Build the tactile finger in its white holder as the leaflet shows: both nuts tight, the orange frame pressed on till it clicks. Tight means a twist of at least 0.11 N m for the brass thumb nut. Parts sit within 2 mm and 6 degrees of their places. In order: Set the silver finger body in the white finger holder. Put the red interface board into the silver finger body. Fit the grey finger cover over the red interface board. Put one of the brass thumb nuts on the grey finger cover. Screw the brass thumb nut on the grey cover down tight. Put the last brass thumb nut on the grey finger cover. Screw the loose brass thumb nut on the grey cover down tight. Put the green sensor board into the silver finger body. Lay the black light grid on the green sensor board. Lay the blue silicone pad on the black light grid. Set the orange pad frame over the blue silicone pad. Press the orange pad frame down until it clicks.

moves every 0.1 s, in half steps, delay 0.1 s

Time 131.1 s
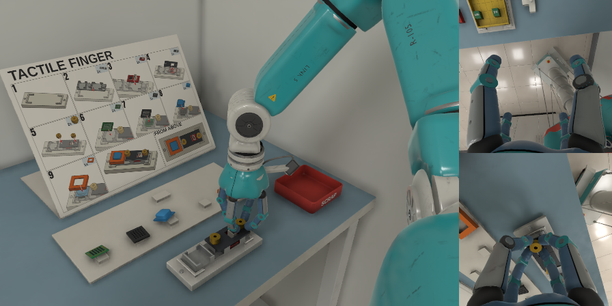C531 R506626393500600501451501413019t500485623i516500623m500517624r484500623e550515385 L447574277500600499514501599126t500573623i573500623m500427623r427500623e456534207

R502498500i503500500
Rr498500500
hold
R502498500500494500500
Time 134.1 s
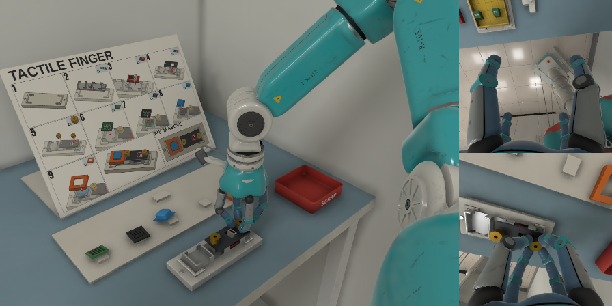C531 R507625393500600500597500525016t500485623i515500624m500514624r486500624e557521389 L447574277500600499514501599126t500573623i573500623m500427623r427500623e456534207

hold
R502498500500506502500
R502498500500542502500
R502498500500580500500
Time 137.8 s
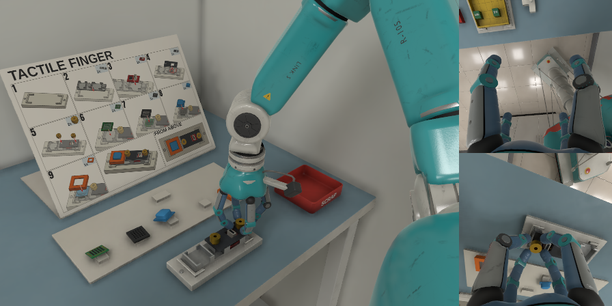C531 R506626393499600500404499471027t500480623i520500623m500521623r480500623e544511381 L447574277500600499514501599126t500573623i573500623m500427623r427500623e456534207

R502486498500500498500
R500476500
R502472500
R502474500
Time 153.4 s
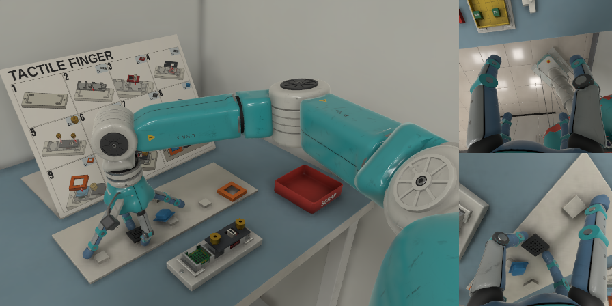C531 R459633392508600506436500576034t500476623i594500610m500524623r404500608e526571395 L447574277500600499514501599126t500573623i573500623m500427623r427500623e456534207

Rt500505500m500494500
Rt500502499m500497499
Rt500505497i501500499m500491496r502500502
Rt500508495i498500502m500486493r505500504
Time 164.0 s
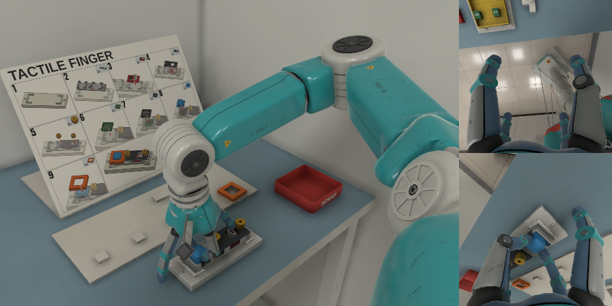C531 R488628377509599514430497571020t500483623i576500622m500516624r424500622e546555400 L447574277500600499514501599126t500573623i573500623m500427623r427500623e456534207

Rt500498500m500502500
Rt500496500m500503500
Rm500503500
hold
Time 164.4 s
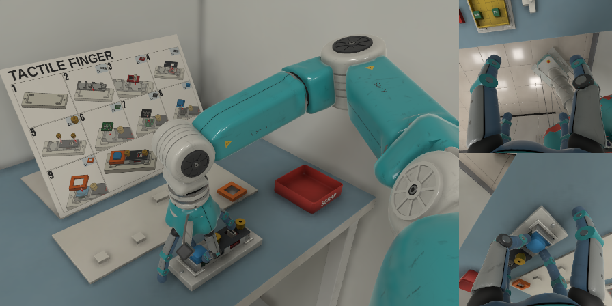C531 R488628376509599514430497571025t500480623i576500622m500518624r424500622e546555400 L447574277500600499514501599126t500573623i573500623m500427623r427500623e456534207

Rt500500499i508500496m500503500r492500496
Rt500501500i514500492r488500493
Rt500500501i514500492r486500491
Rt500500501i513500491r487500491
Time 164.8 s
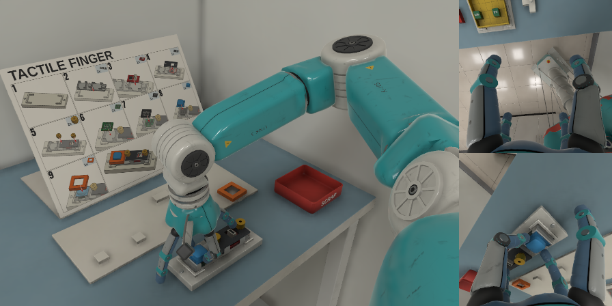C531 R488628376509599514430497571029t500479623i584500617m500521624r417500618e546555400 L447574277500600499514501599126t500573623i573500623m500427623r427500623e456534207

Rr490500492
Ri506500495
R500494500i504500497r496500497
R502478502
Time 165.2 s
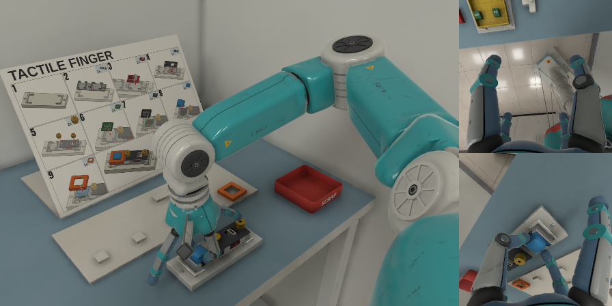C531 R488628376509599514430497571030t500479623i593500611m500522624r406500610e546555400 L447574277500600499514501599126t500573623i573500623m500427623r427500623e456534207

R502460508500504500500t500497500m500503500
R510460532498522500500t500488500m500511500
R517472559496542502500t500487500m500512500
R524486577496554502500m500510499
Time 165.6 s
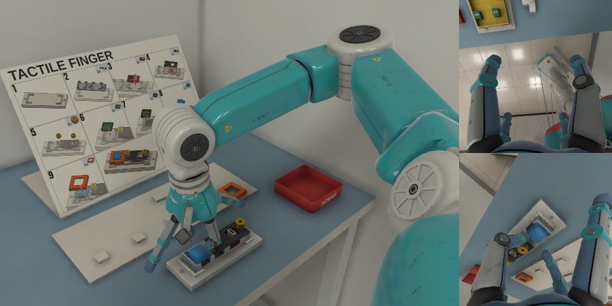C531 R489622379510599513435497576036t500475624i596500609m500524624r404500609e548550399 L447574277500600499514500599126t500573623i573500623m500427623r427500623e456534207

R526494583498558502500
R526498587498562502500
R526498587498562504500m500501500
R526498587498560504500
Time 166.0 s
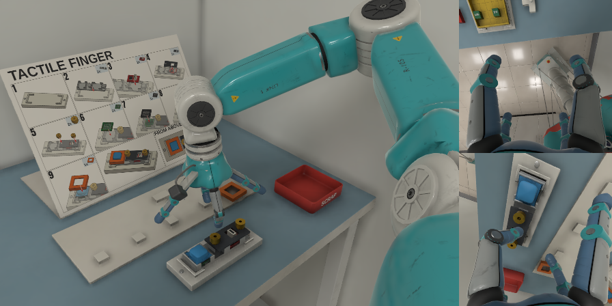C531 R495620399513599504479498598055t500466623i596500609m500534623r404500609e555538397 L447574277500600499514500599126t500573623i573500623m500427623r427500623e456534207

R526498587498560504500
R526498585498560504500
R526500585500560502500
R524506581500556502500
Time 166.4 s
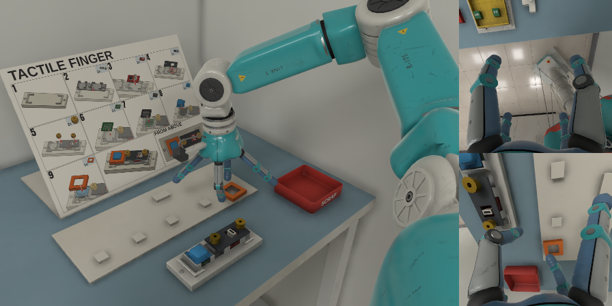C531 R499620416510599498519500598055t500465623i596500609m500534623r404500609e556537396 L447574277500600499514500599126t500573623i573500623m500427623r427500623e456534207

R523516569500548504500
R514528541500530502500
R505532514
R502522500
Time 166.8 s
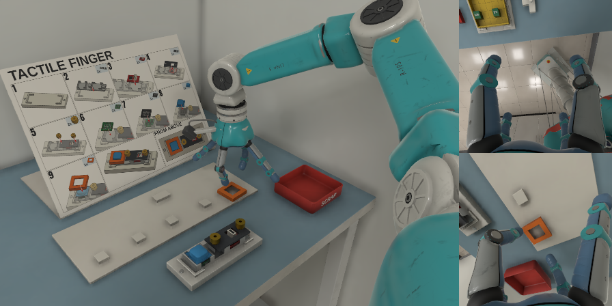C531 R503625430507600495552501586055t500465623i596500609m500534623r404500609e555543398 L447574277500600499514500599126t500573623i573500623m500427623r427500623e456534207

hold
hold
hold
R500510498
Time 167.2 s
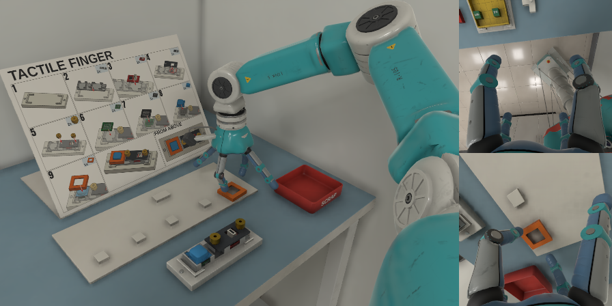C531 R503627430507600495551500586055t500465623i596500609m500534623r404500609e555544398 L447574277500600499514501599126t500573623i573500623m500427623r427500623e456534207

R500522498502500500500
R500526498
R498522496
R500512498
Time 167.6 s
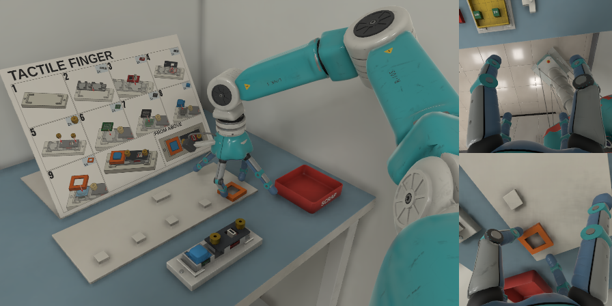C531 R503632429508600496551500586055t500465623i596500609m500534623r404500609e554547399 L447574277500600499514501599126t500573623i573500623m500427623r427500623e456534207

hold
hold
Rt500505500m500496500
Rt500506500m500495500
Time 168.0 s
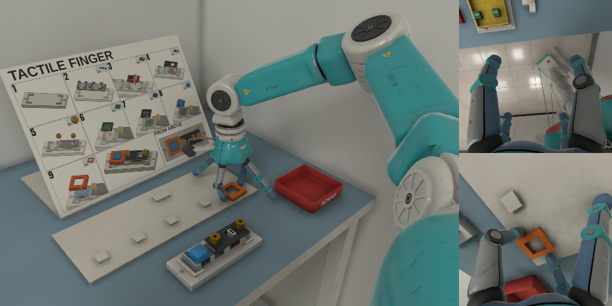C531 R503633429508600496551500586055t500466623i596500609m500534623r404500609e554547399 L447574277500600499514501599126t500573623i573500623m500427623r427500623e457534207

Rt500506500
Rt500506500m500495500
Rt500506500m500495500
Rt500503499m500497499
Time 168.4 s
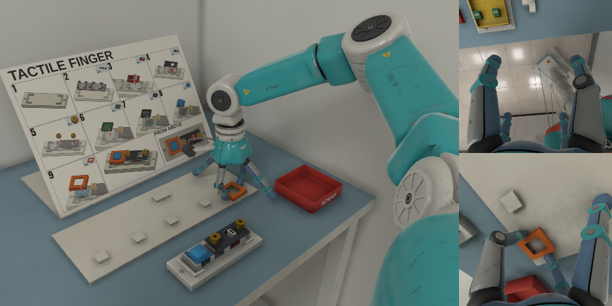C531 R503633429508600496551500586044t500473624i596500609m500530624r404500609e554547399 L447574277500600499514501599126t500573623i573500623m500427623r427500623e456534207

Rt500507497i499500501m500489496r502500501
Rt500512494i496500504m500481492r504500504
Rt500514494i493500505m500479492r505500504
Rt500514494i494500505r505500504
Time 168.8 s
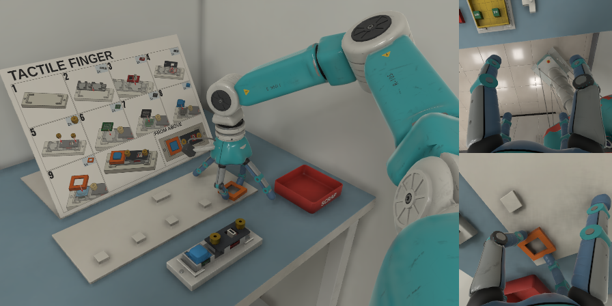C531 R503633429508600496551500586041t500474623i594500610m500529623r406500611e554547399 L447574277500600499514501599126t500573623i573500623m500427623r427500623e456534207

Ri495500504r505500504
Ri494500504r505500504
Rr506500504
R500496500
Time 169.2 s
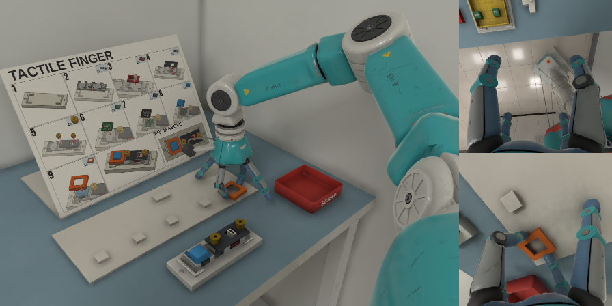C531 R503633429508600496551500586041t500474623i586500617m500528623r413500616e554547399 L447574277500600499514501599126t500573623i573500623m500427623r427500623e456534207

R500478500i495500503r505500503
R500456496500496502500i494500503r505500503
R497440480500484500500i494500503r506500503
R492438460500468500500
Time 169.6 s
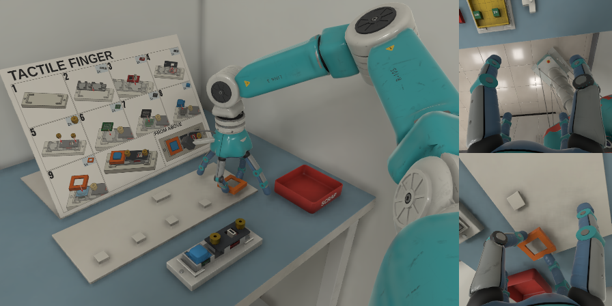C531 R502627429507600496549500587041t500474623i581500619m500528623r418500619e555544398 L447574277500600499514501599126t500573623i573500623m500427623r427500623e456534207

R483458439500450500500i496500502
R478482421500438498500r504500502
R476496415500432498500
R476498415500430498500
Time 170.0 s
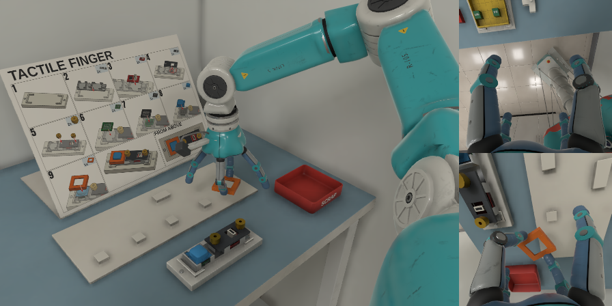C531 R499620414509600500512499599041t500474623i577500621m500528623r423500621e556536396 L447574277500600499514501599126t500573623i573500623m500427623r427500623e456534207

R478498413500430498500
R478496413498430498500
R476498413498432498500
R478498415500432498500
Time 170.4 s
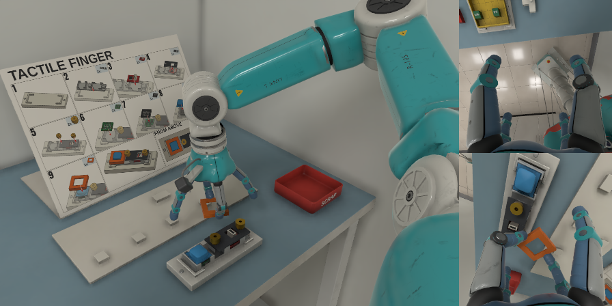C531 R493621393510599505454500589041t500474623i576500622m500528623r425500622e554540397 L447574277500600499514501599126t500573623i573500623m500427623r427500623e456534207

R478498417500434500500
R482498425500442500500
R487506447500458500500
R493514470500476500500
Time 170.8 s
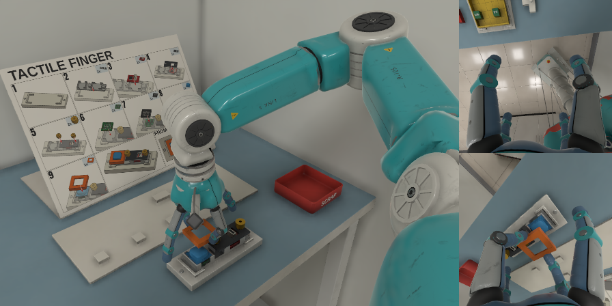C531 R489621378507599509421500562041t500474623i576500622m500528623r425500622e550548399 L447574277500600499514501599126t500573623i573500623m500427623r427500623e457534207

R497512486500490500500
hold
hold
hold
R502502500502504498500
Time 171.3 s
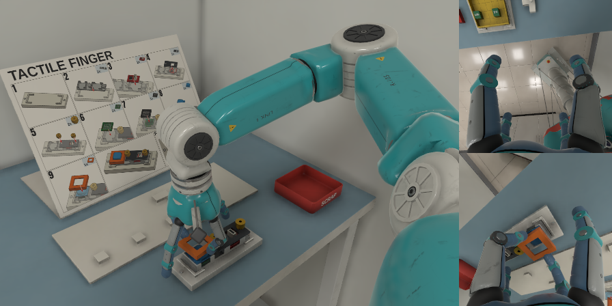C531 R488623376507599510419500558041t500474623i576500622m500528623r425500622e549551399 L447574277500600499514501599126t500573623i573500623m500427623r427500623e456534207

R504508498502508498500
R504512498502510498500
R504514500
R502516500
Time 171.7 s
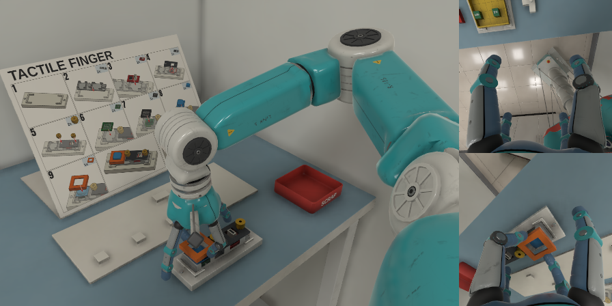C531 R489625376509599511421500562041t500474623i576500622m500528623r425500622e548553399 L447574277500600499514501599126t500573623i573500623m500427623r427500623e456534207

R502516500500502500500
hold
Rt500510496m500484494
Rt500503499m500494499
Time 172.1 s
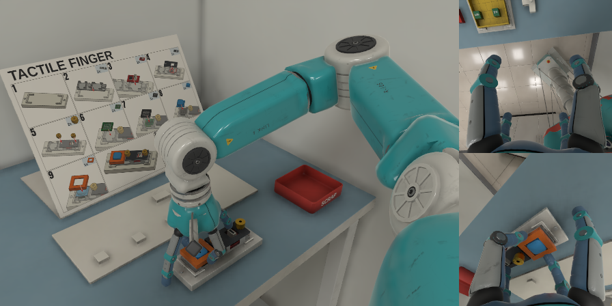C531 R489628376509599511423500563041t500474623i576500622m500528623r425500622e547555400 L447574277500600499514501599126t500573623i573500623m500427623r427500623e456534207

Rt500499500m500501500
Rt500498500m500502500
Rt500497500m500503500
Rt500497500m500503500
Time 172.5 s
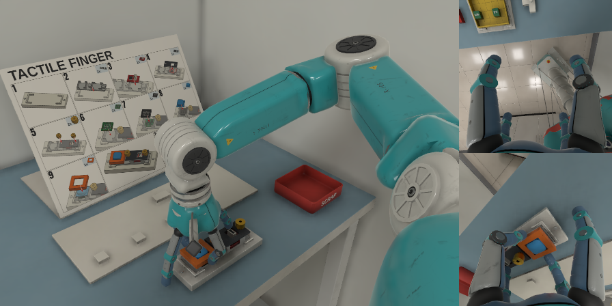C531 R489628376509599511422500563046t500472623i576500622m500531623r425500622e547555400 L447574277500600499514501599126t500573623i573500623m500427623r427500623e456534207

hold
Rt500497500i509500495m500501500r491500495
Ri512500493r487500493
Ri514500491r486500492
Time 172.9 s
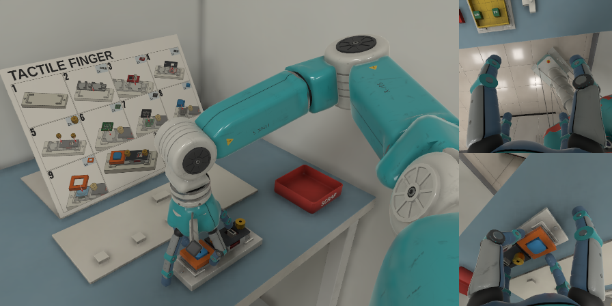C531 R489628376509599511422500563050t500469623i577500621m500533623r424500622e547555400 L447574277500600499514501599126t500573623i573500623m500427623r427500623e456534207

Rt500499500i511500493r489500493
Ri509500494m500501500r493500494
Ri507500495r495500496
Rr497500497
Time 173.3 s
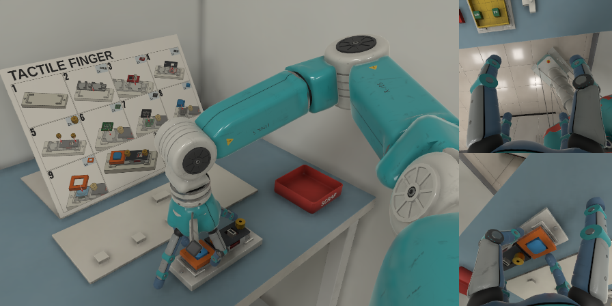C531 R489628376509599511422500563053t500467623i594500611m500533623r409500613e547555400 L447574277500600499514501599126t500573623i573500623m500427623r427500623e456534207

R500488498498498500500
R500480500498496502500r497500497
R500484500496492504500
R502492500494490504500r496500497
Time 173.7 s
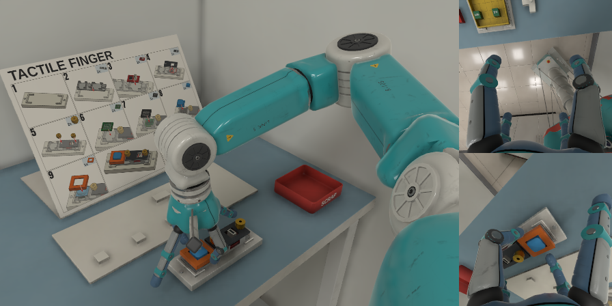C531 R489626376508599510422500562053t500467623i596500609m500533623r409500613e548554399 L447574277500600499514501599126t500573623i573500623m500427623r427500623e456534207

R502496502492490504500
R502496502492490506500
R500496500492490506500r497500497
R500498500494488506500r497500497
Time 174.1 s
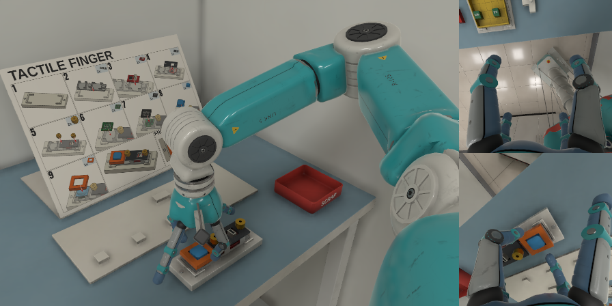C531 R489625376504600505417500556053t500467623i596500609m500533623r406500611e550550399 L447574277500600499514501599126t500573623i573500623m500427623r427500623e456534207

R500498502494490504500
R502498502494492504500r498500498
R502496500496494502500
hold
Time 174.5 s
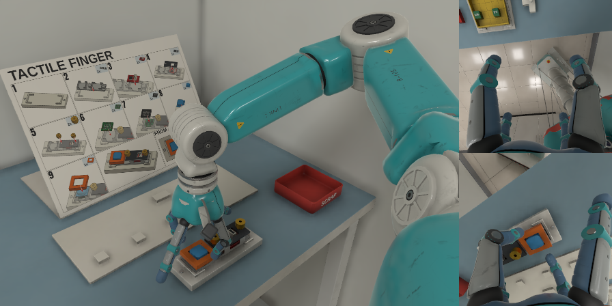C531 R488625377500600500413500549053t500467623i596500609m500533623r407500611e552546399 L447574277500600499514501599126t500573623i573500623m500427623r427500623e456534207

Rr498500498
Rt500504500m500496500r497500497
Rt500512500m500488500
hold
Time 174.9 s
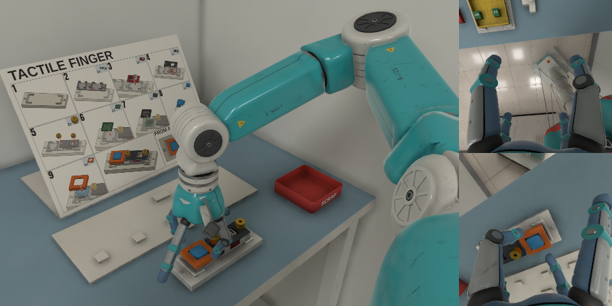C531 R488625376500600500413500549050t500469623i596500609m500532623r408500612e552546399 L447574277500600499514501599126t500573623i573500623m500427623r427500623e456534207

Rt500503499m500494499
Rt500502500m500498500
Rt500503499m500496499
Rt500510497i498500502m500488496r498500498
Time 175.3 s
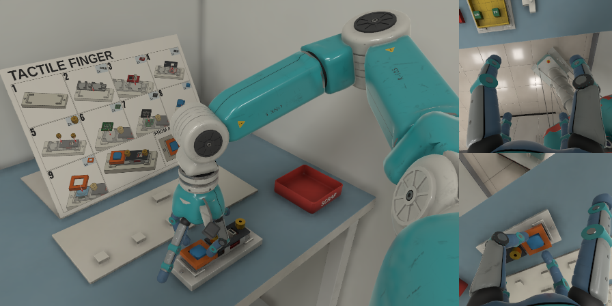C531 R488625376500600500413500549033t500477623i596500609m500523623r408500612e552546399 L447574277500600499514501599126t500573623i573500623m500427623r427500623e456534207

Rt500501500i500500499m500498500r496500496
R500500500t500504498i499500501m500493497r497500498
R502506500t500496502i501500499m500504502r498500498
R502510500i503500497r498500498
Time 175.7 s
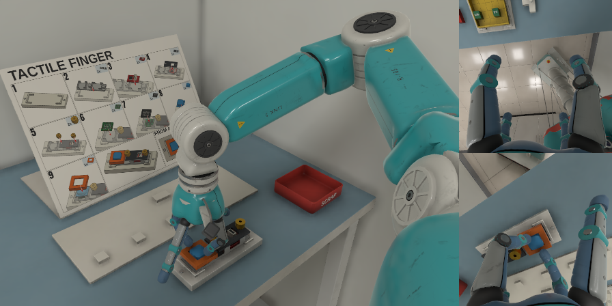C531 R488626376500600500413500549022t500482621i594500611m500517621r407500612e552547399 L447574277500600499514501599126t500573623i573500623m500427623r427500623e456534207

R502512500i502500498r497500497
R502510500i502500498m500503501
R502516500
R502520500i503500497m500504502
